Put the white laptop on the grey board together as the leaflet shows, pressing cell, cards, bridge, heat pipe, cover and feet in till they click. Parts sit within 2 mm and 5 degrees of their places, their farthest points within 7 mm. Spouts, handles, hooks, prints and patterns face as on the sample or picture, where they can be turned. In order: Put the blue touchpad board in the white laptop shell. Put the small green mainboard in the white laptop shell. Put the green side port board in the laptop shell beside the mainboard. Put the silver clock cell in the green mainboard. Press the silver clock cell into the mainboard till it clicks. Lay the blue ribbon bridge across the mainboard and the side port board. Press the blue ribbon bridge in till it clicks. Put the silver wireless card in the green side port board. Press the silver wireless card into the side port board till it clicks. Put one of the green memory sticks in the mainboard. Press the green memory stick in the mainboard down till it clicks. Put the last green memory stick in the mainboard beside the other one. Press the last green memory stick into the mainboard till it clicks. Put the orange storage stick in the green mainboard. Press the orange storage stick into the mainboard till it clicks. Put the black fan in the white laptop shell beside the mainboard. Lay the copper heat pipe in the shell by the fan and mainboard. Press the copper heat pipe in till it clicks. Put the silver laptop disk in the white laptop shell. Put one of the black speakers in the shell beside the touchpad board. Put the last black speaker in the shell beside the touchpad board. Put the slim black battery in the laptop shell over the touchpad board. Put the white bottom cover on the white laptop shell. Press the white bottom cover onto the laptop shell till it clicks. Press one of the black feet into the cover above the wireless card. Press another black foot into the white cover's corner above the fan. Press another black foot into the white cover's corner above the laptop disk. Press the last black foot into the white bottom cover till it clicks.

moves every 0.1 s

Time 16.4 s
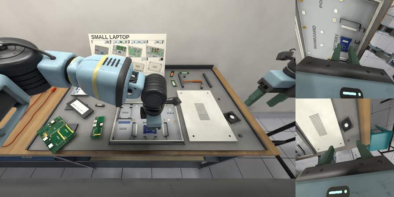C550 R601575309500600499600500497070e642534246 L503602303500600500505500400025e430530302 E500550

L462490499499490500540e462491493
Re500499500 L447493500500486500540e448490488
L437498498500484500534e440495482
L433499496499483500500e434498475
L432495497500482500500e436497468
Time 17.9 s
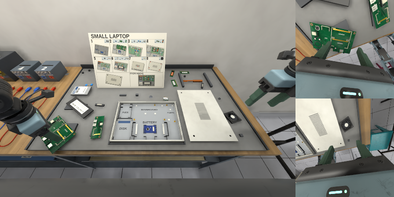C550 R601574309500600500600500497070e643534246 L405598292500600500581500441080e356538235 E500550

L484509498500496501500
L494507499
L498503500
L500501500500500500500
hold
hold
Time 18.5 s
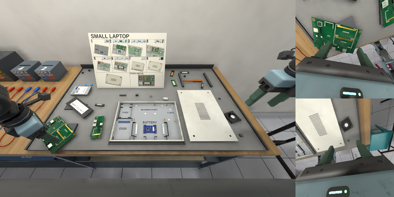C550 R601574309500600500600500497070e643534246 L403600291500600500582500443080e355539232 E500550

L500500502
L499500503
L499502503
L499506503500501500500
L499512502
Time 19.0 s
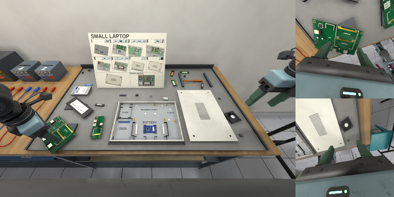C550 R601574309500600500600500497070e643534246 L402602293500600500582500442080e355539233 E500550

L500516501
L500518500
L500517500
L500512500
L500506500
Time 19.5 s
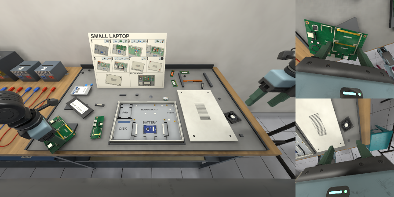C550 R601574309500600500600500497070e643534246 L402610293500600500582500442080e356540234 E500550

hold
hold
L500502500500500500487
hold
hold
hold
hold
L500502499499500500493
L500502499499500500504
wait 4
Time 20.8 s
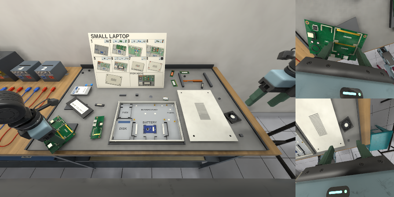C550 R601574309500600500600500497070e643534246 L402610293500600500582500442072e356540234 E500550

L500491500
L502480500500501500500e499495498
L508477503500506500500e500492504
L516481506500512500500e502491515
L529490511500523500500e507490530
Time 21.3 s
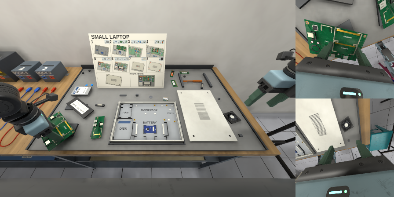C550 R601575310500600500600500497070e643534247 L405603294500600499578500437072e356538237 E500550

L541497515500532500500e512488544
L548499518500537500500e520486552
L551499519500540499500e526486554
L553500519500542499500e530489553
L553500519501541499500e535490550
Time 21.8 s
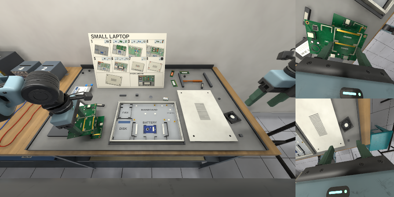C550 R601575309500600500600500497070e643534246 L428601303500600499524499403072e368531264 E500550

L553500519501541500500
L553500520501542500500
L552500519500542499500
L552500519500541499500e543500534
L552500519501541500500e547498531
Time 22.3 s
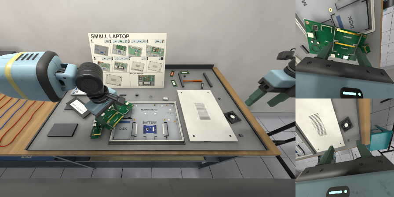C550 R601575309500600499600500497070e643534246 L457601314500600499448499415072e391529287 E500550

L552500519501541500500e547502527
L553499520501541499500e548503523
L550501519500540499500e547506519
L544502517501536500500e543505514
L537505514501529500500
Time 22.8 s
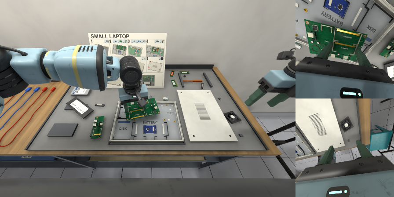C550 R601575309500600499600500497070e643534246 L487602325499600499402499480072e417531299 E500550

L524507509501519499500
L511510504500510499500
L503506502
L500503501
hold
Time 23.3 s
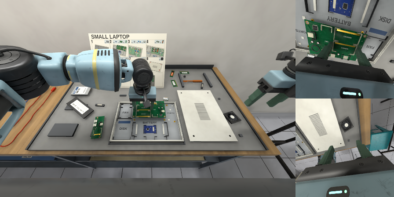C550 R601575310500600499600500497070e643534246 L494605328500600500400500499072e424535301 E500550

L500500500
L500500500
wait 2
L500500499
L501500498
L501501498
L501502497
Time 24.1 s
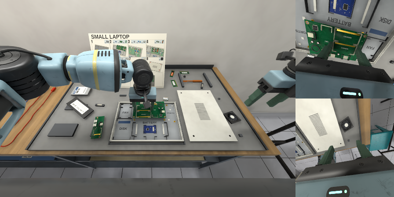C550 R601575310500600500600500497070e643534246 L494606327500600500400500499072e424535301 E500550

L501505498
L500508499
L500510500
L500511500
L500508500
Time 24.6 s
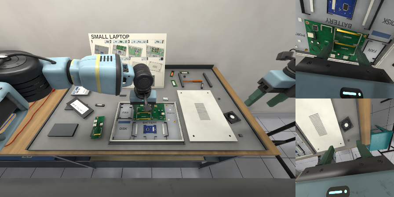C550 R601575310500600500600500497070e643534246 L494610327500600500400500499072e425538302 E500550

L500504500
L500502500
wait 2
L500501500
L500501500500500500510
L500501500500500500504
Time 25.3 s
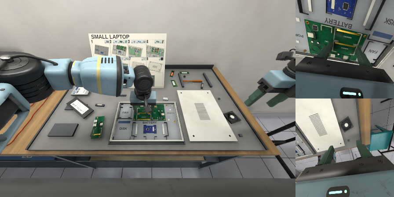C550 R601575310500600500600500497070e643534247 L494611327499600500400499499080e425538302 E500550

L500499500
L500490500
L500480500e500487500
L500476500e498485499
L500478500e499488499
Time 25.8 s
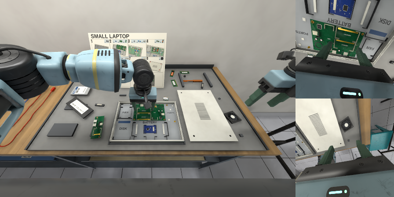C550 R601575309500600499600500497070e643534246 L494604327500600500400500499076e424533301 E500550

L500486500e499491499
hold
hold
hold
B501498500
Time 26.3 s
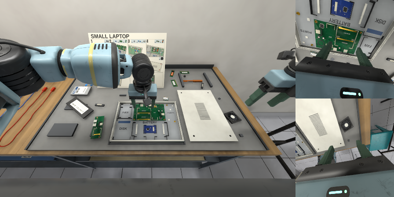C550 R601575309500600500600500497070e643534246 L494600327500600500400500499076e424531301 E500550

B502492500
B504484499
B506477499
B508472499
B509469499
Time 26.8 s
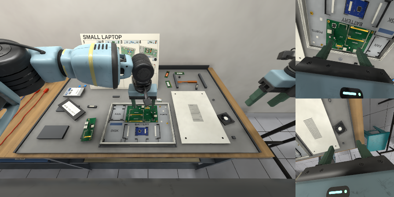C550 R601575309500600500600500497070e641534246 L495600327500600500400500499076e422531300 E500550

B508470499
B507473499
B506479499
B504486499
hold
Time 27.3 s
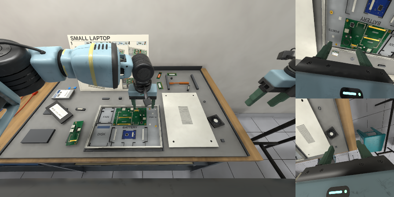C550 R601575309500600499600500497070e642534246 L494601326499600500400499499076e423531301 E500550

hold
hold
L498500499500497500508 B500499500
L497500499500492500500
L490500496500481500500
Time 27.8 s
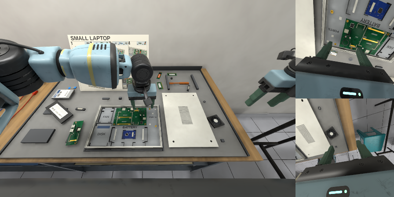C550 R601575309500600499600500497070e642534246 L493600326500600500401500490076e423531301 E500550

L482499493500470500500
L475499491500460500500e478492494
L473499490500453500500e474492492
L472499489500449500500e474492491
L471499489499449500500e474493490
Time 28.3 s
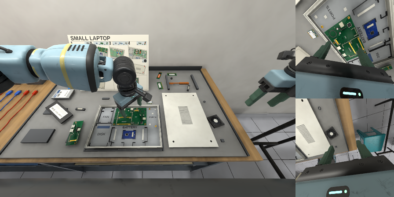C550 R601575309500600499600500497070e642534246 L479600321500600501440500420084e411528297 E500550

L471499489499449500500e471495488
L471498489500449500500e473497488
L471499489500449500500e475494486
L471499489499449500500
L472499489499449500500
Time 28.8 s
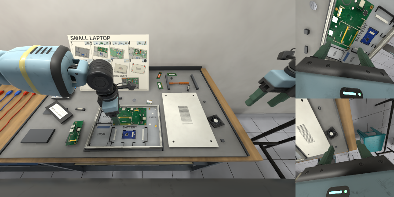C550 R601575309500600499600500497070e643534246 L464599315500600500531500405084e396525290 E500550

L472499489500449500500e475497483
L471499489500449500500e477496482
L471498489499448500500e475498480
L471499489499448500500e475501479
L472499489500449500500e477499478
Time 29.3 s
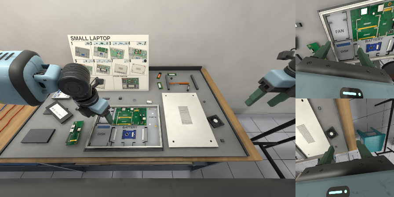C550 R601575309500600500600500497070e643534246 L450599309500600500593500462084e382525279 E500550

L471499489500449501500
L471498489499449500500
L472498490499449500500
L471500489500449500500e481502474
L471499489500449500500
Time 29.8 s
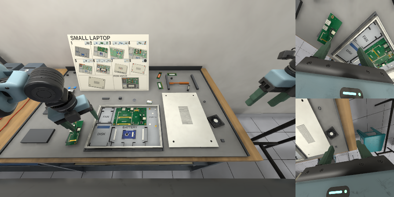C550 R601574309500600500600500497070e643534246 L432598302500600500578500562084e370526265 E500550

L472498489500449500500
L472499489499449500500
L472500490499451500500
L475502491500456501500e488506474
L480504493500464501500
